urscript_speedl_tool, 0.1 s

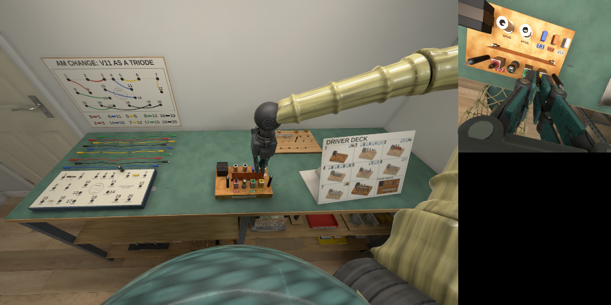R 121 494 419, 1 100 1, 100 -1 2, 9. Base. Camera 680, 0 71 71, 100 0 0

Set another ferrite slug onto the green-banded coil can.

speedl(in_tool([-0.050, -0.045, 0.063, 0.00, 0.00, 0.00]), a=5)
rq_move(255)
set_base([0.000, 0.000, 0.00])
